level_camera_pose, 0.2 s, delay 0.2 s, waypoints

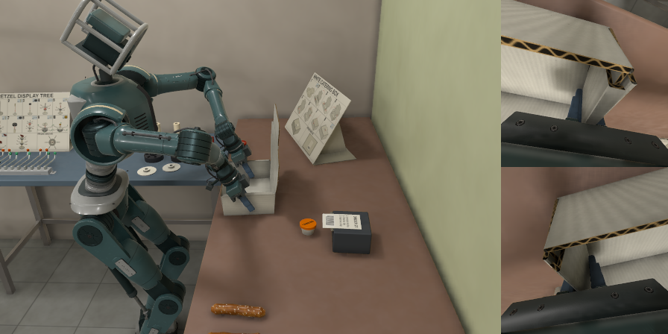R -36 839 1310, 49 87 3, -2 -3 100, 17. L -34 847 1556, 43 90 0, -1 0 100, 9. Base. Camera 872, -2 47 88, 100 4 0
R491710577549587503498497600017 L491712639543590500499500600009 B500500500

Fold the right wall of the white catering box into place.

R492717575555583501498500600007 L492715639542591499500501600007 B500500501
